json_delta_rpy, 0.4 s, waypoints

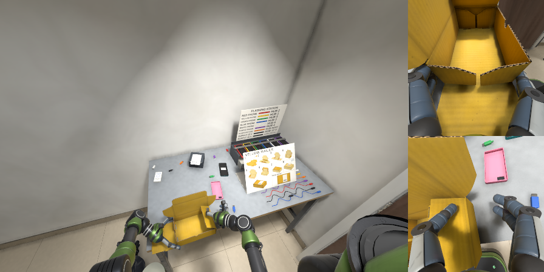R 523 -179 911, 74 8 -66, -5 -98 -18, 66, tips 0 -44 145, 12 39 147, -12 39 147. L 483 54 848, 7 -89 -46, -99 -2 -11, 126, tips 0 81 142, 12 -74 144, -12 -69 145. Base. Head -13 37. Camera 117 -19 1776, 78 -18 -60, -22 -98 0

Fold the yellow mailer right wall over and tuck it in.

{"right": {"position": {"x": -1.0, "y": 5.4, "z": -1.8}, "rotation": {"roll": 0.4, "pitch": 0.1, "yaw": -0.9}, "grip": 0.57, "thumb": {"thumb_x": 0.0, "thumb_y": -5.6, "thumb_z": -0.2}, "index": {"index_x": 0.0, "index_y": 0.5, "index_z": 0.3}, "middle": {"middle_x": 0.0, "middle_y": 1.0, "middle_z": 0.3}}, "left": {"position": {"x": 0.0, "y": -1.7, "z": -0.6}, "rotation": {"roll": 0.1, "pitch": -0.4, "yaw": -0.4}, "grip": 0.95, "thumb": {"thumb_x": 0.0, "thumb_y": -8.7, "thumb_z": 3.7}, "index": {"index_x": 0.0, "index_y": 7.2, "index_z": 2.6}, "middle": {"middle_x": 0.0, "middle_y": 5.5, "middle_z": 1.5}}, "base": {"forward": -0.1, "left": 0.1, "turn_left": 0.0}}
